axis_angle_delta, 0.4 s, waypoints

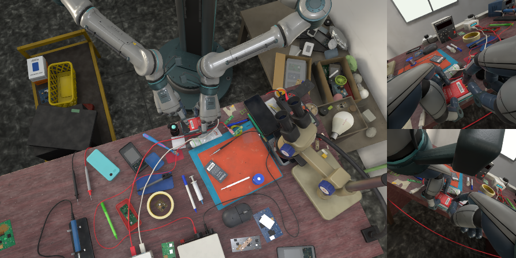R 528 155 24, -13 20 -97, 82 57 1, 0, tips 32 78 94, 29 109 116, 5 29 74, -8 26 69, -19 28 64. L 550 231 10, 21 -24 -95, -83 -55 -5, 13, tips 17 -23 104, 17 -72 106, 6 -32 74, -8 -29 68, -17 -31 59. Camera 860 341 1011, -27 -11 -96, -32 95 -2

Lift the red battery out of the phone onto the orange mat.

right position: -0.9 -3.5 4.2; rotation: -0.27 0.96 0.08 0.1; thumb: 0.0 0.0 0.0; index: 0.0 0.1 0.0; middle: 0.0 0.0 0.0; ring: 0.0 0.0 0.0; little: 0.1 0.0 0.0
left position: 0.0 0.0 1.7; rotation: 0.42 -0.87 0.26 0.1; gripper: 0.0; thumb: 0.0 -0.3 -0.1; index: 0.1 0.5 -0.2; middle: 0.0 -0.1 0.2; ring: -0.1 -0.1 0.0; little: 0.0 0.0 0.3
